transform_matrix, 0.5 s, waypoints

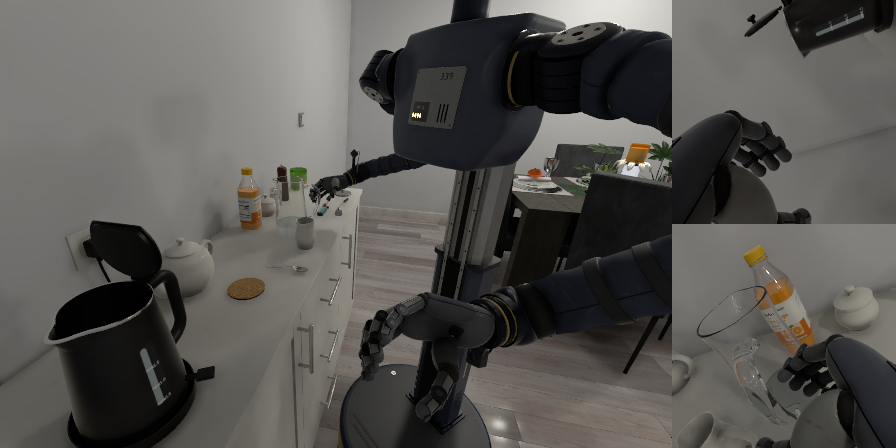R 106 -497 139, 75 48 -45, 54 -84 -1, 55, tips 15 12 124, 21 82 125, 4 82 125, -13 83 122, -28 85 110. L 478 320 221, 90 41 -14, -44 86 -26, 46, tips 15 -16 124, 21 -78 125, 4 -77 125, -12 -78 122, -28 -80 109. Camera 660 476 498, -50 -77 -39, -85 53 2
right matrix: 0.381 0.537 0.752 0.106 0.234 -0.843 0.484 -0.497 0.894 -0.008 -0.447 0.139; gripper: 0.055; thumb: 0.015 0.012 0.124; index: 0.021 0.082 0.125; middle: 0.004 0.082 0.125; ring: -0.013 0.083 0.122; little: -0.028 0.085 0.110
left matrix: -0.012 -0.437 0.899 0.478 -0.292 0.862 0.415 0.320 -0.956 -0.258 -0.138 0.221; gripper: 0.046; thumb: 0.015 -0.016 0.124; index: 0.021 -0.078 0.125; middle: 0.004 -0.077 0.125; ring: -0.012 -0.078 0.122; little: -0.028 -0.080 0.109

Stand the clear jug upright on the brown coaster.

right matrix: 0.258 0.712 0.653 0.119 0.231 -0.702 0.674 -0.553 0.938 -0.023 -0.346 0.142; gripper: 0.096; thumb: 0.015 -0.012 0.123; index: 0.021 0.105 0.124; middle: 0.004 0.106 0.125; ring: -0.013 0.107 0.122; little: -0.027 0.102 0.103
left matrix: -0.013 -0.438 0.899 0.478 -0.291 0.862 0.415 0.319 -0.957 -0.257 -0.139 0.221
